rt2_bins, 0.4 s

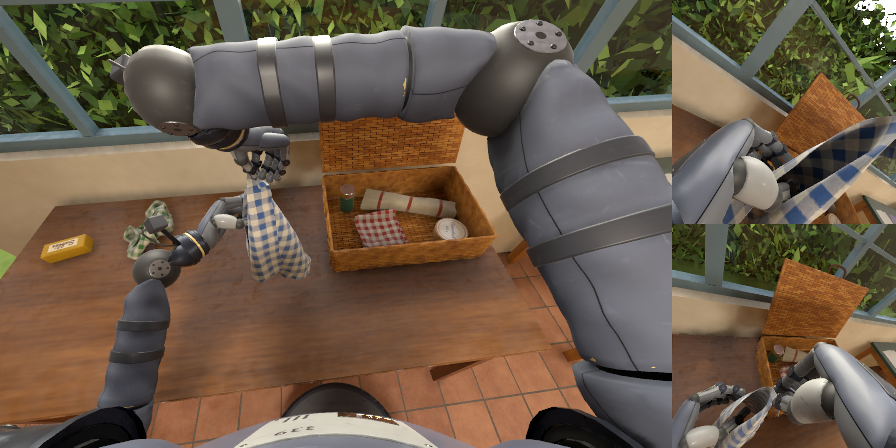R 480 142 439, 8 15 -98, 88 -48 0, 0, tips 16 41 124, 21 52 126, 4 47 125, -12 47 122, -28 49 109. L 504 171 305, 30 -94 -17, -95 -31 0, 20, tips 15 -29 125, 21 -64 125, 4 -64 125, -12 -65 122, -28 -67 109. Base. Head 0 52. Camera 125 0 739, 62 0 -79, 0 -100 0

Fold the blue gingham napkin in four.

0 128 128 128 128 128 128 255 128 128 128 128 128 128 128 128 128 128 128 128 128 128 128 128 134 110 128 128 134 203 128 128 128 128 128 128 128 128 128 128 128 128 128 128 128 128 128 128 128 128
